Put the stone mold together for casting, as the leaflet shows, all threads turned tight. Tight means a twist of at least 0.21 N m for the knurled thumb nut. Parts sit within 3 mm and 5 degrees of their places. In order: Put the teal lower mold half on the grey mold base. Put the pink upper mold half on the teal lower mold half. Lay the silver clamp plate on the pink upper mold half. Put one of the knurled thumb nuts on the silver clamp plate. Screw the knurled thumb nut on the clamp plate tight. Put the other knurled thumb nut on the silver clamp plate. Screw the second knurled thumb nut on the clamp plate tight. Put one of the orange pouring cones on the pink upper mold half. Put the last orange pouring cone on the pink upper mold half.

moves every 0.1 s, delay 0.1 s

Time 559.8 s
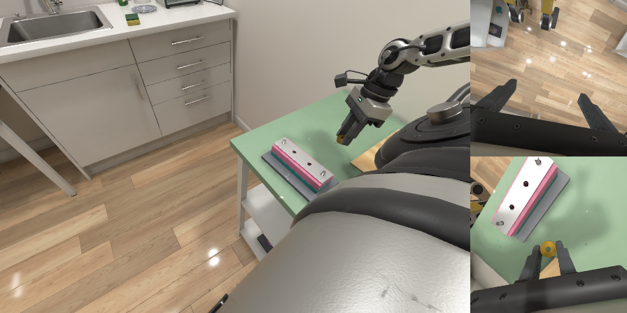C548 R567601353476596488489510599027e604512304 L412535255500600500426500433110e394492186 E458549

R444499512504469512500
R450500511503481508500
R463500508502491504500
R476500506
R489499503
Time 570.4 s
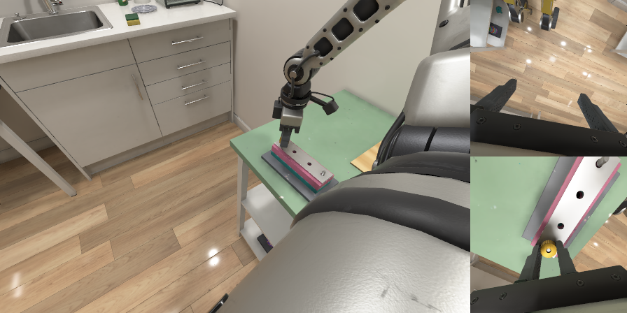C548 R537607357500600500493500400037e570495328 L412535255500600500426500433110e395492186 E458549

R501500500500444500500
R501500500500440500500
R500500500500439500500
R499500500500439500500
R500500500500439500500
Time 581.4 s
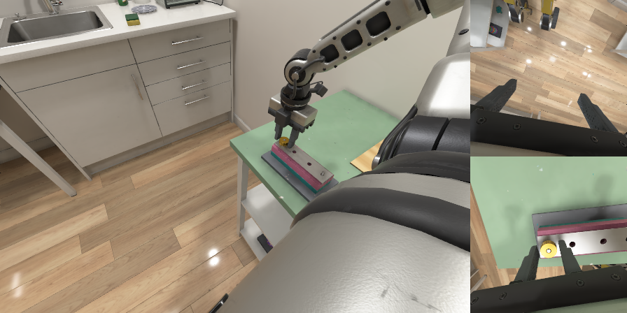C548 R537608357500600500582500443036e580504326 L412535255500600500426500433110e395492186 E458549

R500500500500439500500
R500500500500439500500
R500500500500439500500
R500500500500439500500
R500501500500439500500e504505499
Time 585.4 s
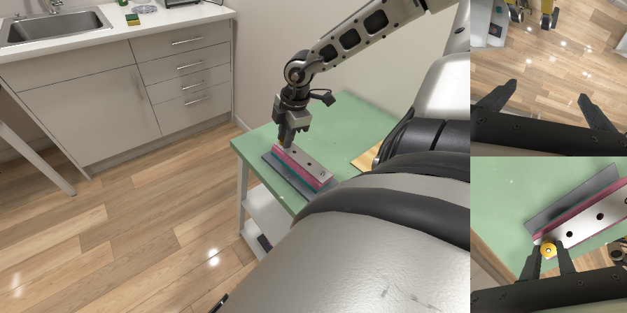C548 R536608357500600500507500400027e575499328 L412535255500600500426500433110e395492186 E458549

R501500500500525500500
R501500500500509500500
hold
hold
R501500500500484500510
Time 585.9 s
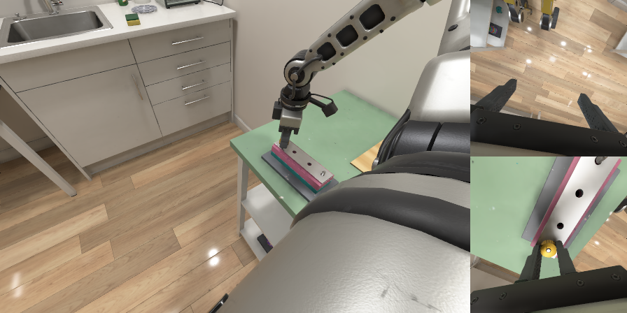C548 R536608357500600500476500403027e573498328 L412535255500600500426500433110e395492186 E458549

R501500500500466500500
R500500500500452500500
R500500500500445500500
R500501500500441500500
R500500500500441500500
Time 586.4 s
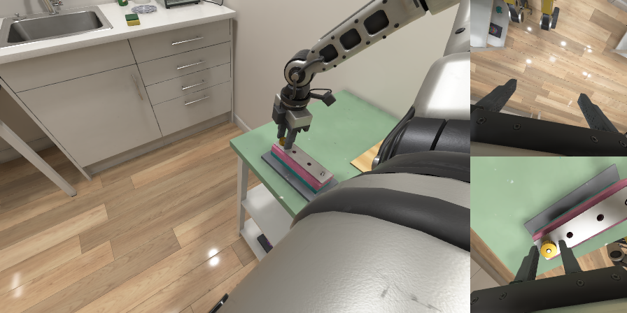C548 R537608357500600500538500408037e578501327 L412535255500600500426500433110e394492186 E458549

R500500500500441500500
R500500500500441500500
R500500500500440500500
R500500500500440500500
R500500500500441500500e505505498
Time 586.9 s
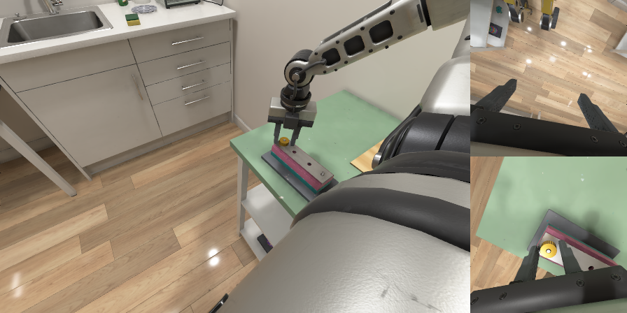C548 R537608357500600500600500502037e583508326 L412535255500600500426500433110e394492186 E458549

R500500500500441500500
R500500500500441500500
R500500500500441500500
R500500500500441501500
R500500500500440500500e503503499
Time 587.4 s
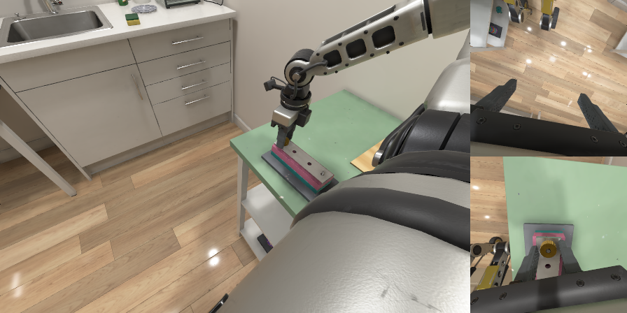C548 R537608357500600500545500589037e586511325 L412535255500600500426500433110e395492186 E458549

R500501500500440500500
R500500500500441500500
R500500500500441500500
R500500500500441500500
R500500500500441500500
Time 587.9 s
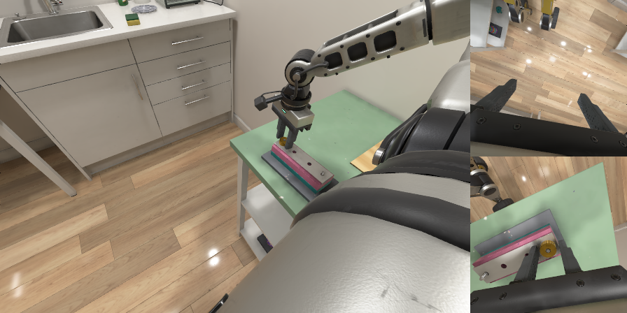C548 R537608357500600500451500587037e587513325 L412535255500600500426500433110e394492186 E458549

R500500500500441500500e500501500
R500500500500440500500
R500500500500440500500
R500500500500441500500
R500500500500442499500
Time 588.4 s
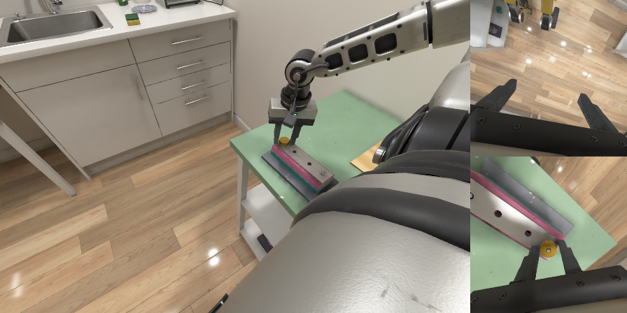C548 R536608357500600500400500497037e588514324 L412535255500600500426500433110e395492186 E458549

R500500500500449500500
R500500500500461500464
R500500500500492500500e498498501
R500500500500524500500
R500500500500546500500
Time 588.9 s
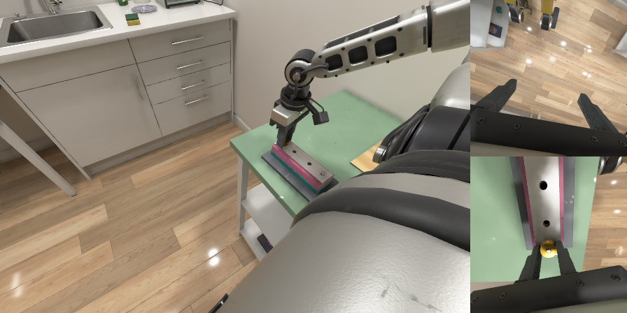C548 R536608357500600500423500436027e589515324 L412535255500600500426500433110e394492186 E458549

R500500500500555500500
R500500500500559500500
R500500500500560500500
R500500500500560500500e497495501
R500500500500560500500
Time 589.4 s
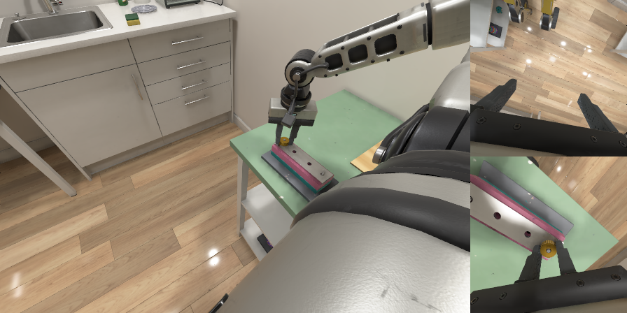C548 R536608357500600500402500522027e588514324 L412535255500600500426500433110e394492186 E458549

R500500500500560500500
R500500500500560500500
R500500500500560500500
R500500500500560500500e496495502
R500500500500560500500
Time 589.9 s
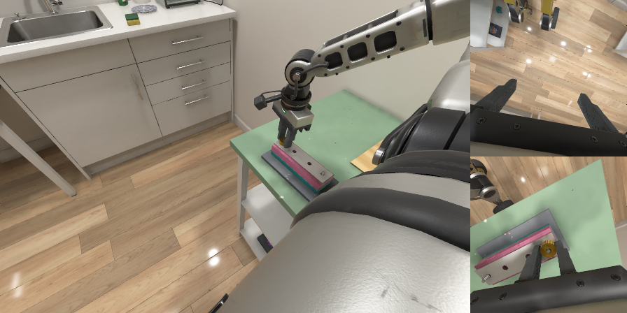C548 R537608357500600500486500599027e587512325 L412535255500600500426500433110e395491186 E458549

R500500500500560500500
R500500500500560500500e496494501
R500500500500560500500
R500500501500560500500
R500500501500559500500e494493502
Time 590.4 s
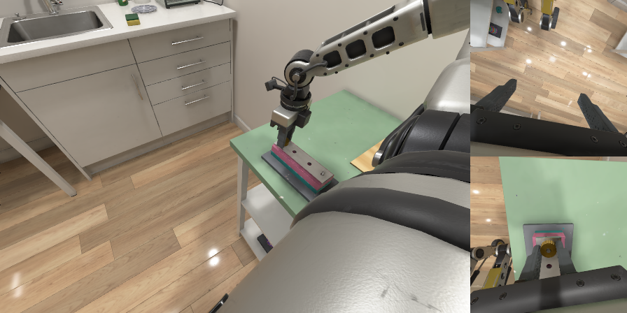C548 R537608357500600500582500558027e585509326 L412535255500600500426500433110e395492186 E458549

R500500501500552500500
R500500501500542500500
R500500501500525500500
hold
hold
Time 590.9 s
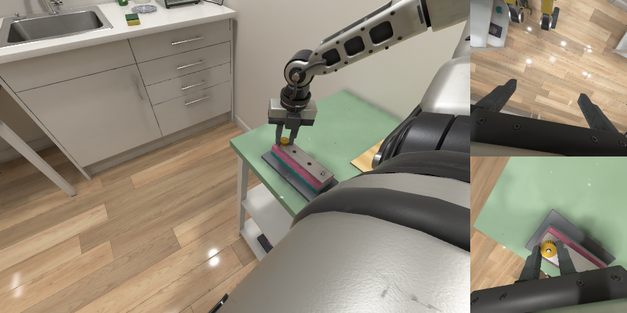C548 R536608357500600500599500489027e583507326 L412535255500600500426500433110e395492186 E458549

hold
R500500501500510500500
R500500501501520500500
R500500501501528500500
R500500501500533500500
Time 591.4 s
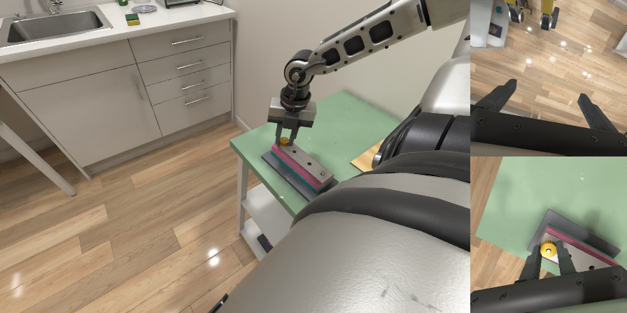C548 R536608357500600500597500475027e582506326 L412535255500600500426500433110e395492186 E458549

R500500501500536500500
R500500501500537500500
R500500501500537500500
R500500501500535500500
R500500501500527500500
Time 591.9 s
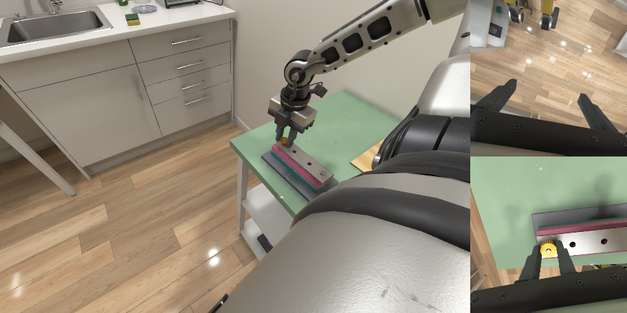C548 R536608357500600500558500418027e579504327 L412535255500600500426500433110e394492186 E458549

R500500500500493500500
hold
hold
hold
hold
R500500500500509500500
